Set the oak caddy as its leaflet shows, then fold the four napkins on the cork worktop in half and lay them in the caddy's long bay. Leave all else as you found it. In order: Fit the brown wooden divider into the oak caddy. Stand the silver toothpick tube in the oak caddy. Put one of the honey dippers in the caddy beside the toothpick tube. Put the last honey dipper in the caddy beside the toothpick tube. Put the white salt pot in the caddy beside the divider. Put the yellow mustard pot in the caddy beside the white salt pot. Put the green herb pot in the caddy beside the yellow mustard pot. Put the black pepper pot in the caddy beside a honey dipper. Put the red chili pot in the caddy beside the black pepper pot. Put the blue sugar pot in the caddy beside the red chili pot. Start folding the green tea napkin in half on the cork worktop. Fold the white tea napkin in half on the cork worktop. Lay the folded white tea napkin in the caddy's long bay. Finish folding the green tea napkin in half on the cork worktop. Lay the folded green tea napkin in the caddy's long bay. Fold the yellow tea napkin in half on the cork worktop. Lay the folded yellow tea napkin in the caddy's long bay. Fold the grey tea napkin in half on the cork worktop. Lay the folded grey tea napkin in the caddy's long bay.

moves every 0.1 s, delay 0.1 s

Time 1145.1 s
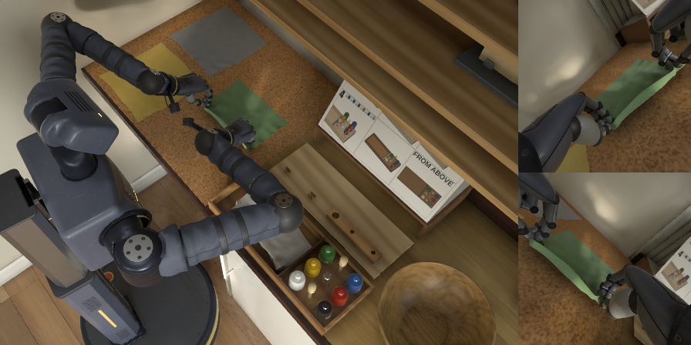C560 R487822463513598516563479575000t516545622i524557625m505554624r490543556l478541551e515764374 L456822499518598510415520451000t515455622i524444625m505446624r490457556l478458551e357763520

R502498502 L502498502
R504496504501500499500 L504496504501500499500
R506494506 L506494506
R508493508 L509493508
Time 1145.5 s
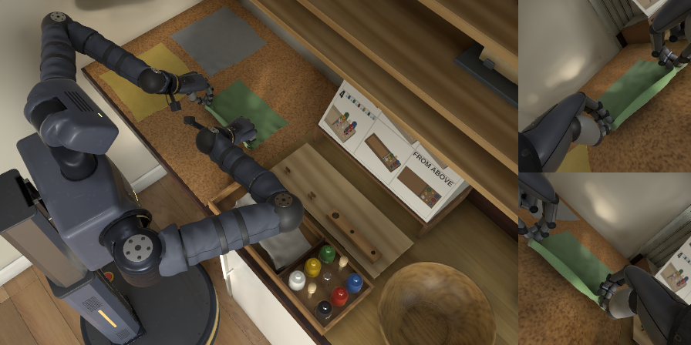C560 R489821464514598516563478575000t516545622i524557625m505554624r490543556l478541551e515764374 L458820500518598511416521451000t515455622i524444625m505446624r490457556l478458551e357763520

R510493509501500500500 L511494509500500499500
R513495511502499499500 L513495511501500498500
R515497512 L514497512
R516499513501500499500 L515498513501499499500
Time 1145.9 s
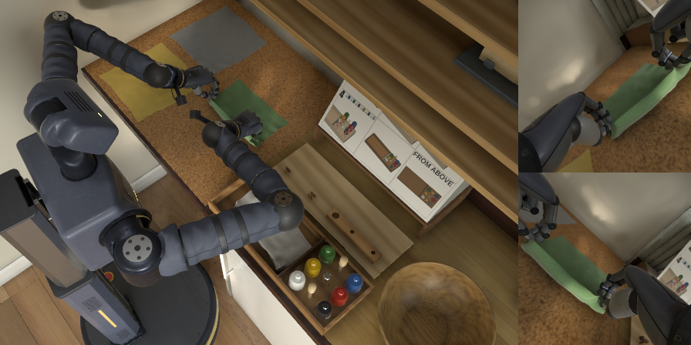C560 R494818469515597518562477575000t516545622i524557625m505554624r490543556l478541551e515762374 L463818505520597512416523451000t515455622i524444625m505446624r490457556l478458551e360763520

R516499514501500499500 L516499513501499498500
R517500513502500499500 L516500513
R516501513502499499500 L515501513501500499500e511497502
R515502512 L513502512501500498500
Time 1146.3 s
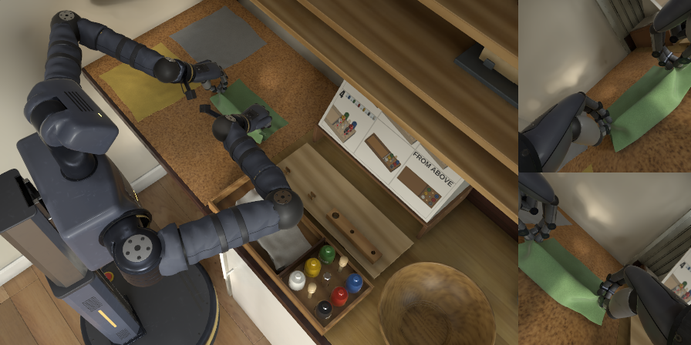C560 R501818475516597520561474575000t516545622i524557625m505554624r490543556l478541551e515762376 L470818511521597513417525451000t515455622i524444625m505446624r490457556l478458551e365762521

R513503511501500499500 L513503510
R512504510502500498500 L511504509501499498500
R511505509 L511504509
R510505508502500499500 L510505508501500499500
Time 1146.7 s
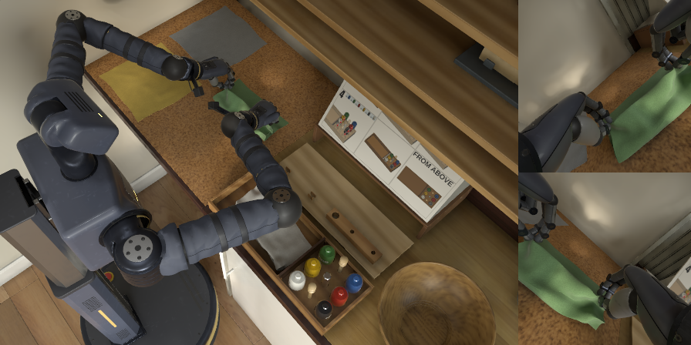C560 R507820480518596521560472575000t516545622i524557625m505554624r490543556l478541551e514764377 L475820515524596514418528450000t515455622i524444625m505446624r490457556l478458551e368763522

R510505507502500499500 L508506507501500499500
R508506506 L507506506501500498500
R507506505501499499500 L506506506501499498500
R505505505 L505506505
